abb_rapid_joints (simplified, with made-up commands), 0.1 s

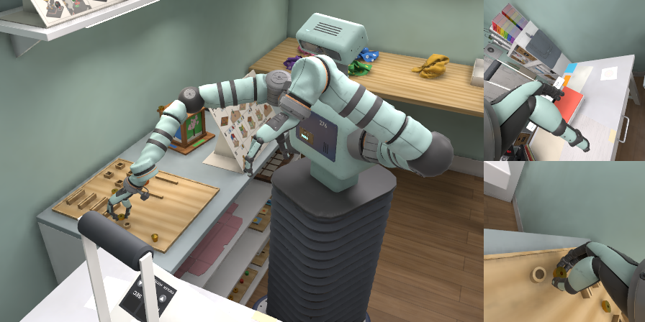R joints 81 47 -105 63 -132 49 -109, 643 -316 36, 0 0 -100, 90 -43 0, 17, tips 12 25 104, 20 54 105, 5 55 105. L joints 114 80 -65 97 131 -113 82, 470 261 512, 0 0 -100, -100 0 0, 81, tips 13 10 103, 18 -89 104, 3 -90 105. Torso joints 308. Base. Camera 952 886 1036, -46 -69 -55, -83 55 0
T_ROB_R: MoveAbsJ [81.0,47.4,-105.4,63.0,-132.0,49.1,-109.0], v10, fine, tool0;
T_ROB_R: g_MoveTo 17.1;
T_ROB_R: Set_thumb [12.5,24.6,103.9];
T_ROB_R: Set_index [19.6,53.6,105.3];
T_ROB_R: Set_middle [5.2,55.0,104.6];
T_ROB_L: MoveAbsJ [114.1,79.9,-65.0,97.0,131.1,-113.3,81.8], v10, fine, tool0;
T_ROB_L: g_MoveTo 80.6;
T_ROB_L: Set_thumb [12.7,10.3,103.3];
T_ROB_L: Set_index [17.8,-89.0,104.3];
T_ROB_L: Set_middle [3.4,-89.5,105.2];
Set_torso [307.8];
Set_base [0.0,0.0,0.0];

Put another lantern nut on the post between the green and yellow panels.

T_ROB_R: MoveAbsJ [81.3,49.3,-105.8,66.0,-133.3,49.4,-107.5], v150, fine, tool0;
T_ROB_R: g_MoveTo 2.1;
T_ROB_R: Set_thumb [13.8,35.9,100.8];
T_ROB_R: Set_index [18.8,47.8,103.7];
T_ROB_R: Set_middle [5.0,48.6,102.5];
T_ROB_L: MoveAbsJ [114.2,79.9,-65.1,97.1,131.2,-113.3,81.9], v10, fine, tool0;
Set_base [-0.1,0.0,0.0];
